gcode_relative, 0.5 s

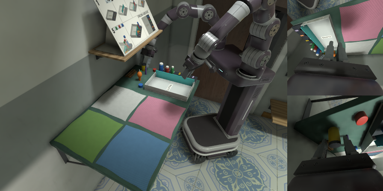R 584 -260 48, 37 35 -86, -70 72 0, 52. L 441 188 216, 16 -34 -93, 90 45 -1, 15. Base. Camera 794 890 704, -13 -76 -64, -98 18 -1

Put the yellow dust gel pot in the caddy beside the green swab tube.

T1 G91 G1 X-0.1 Y-0.4 Z0.0 A0.0 B0.0 C0.0 S42.1
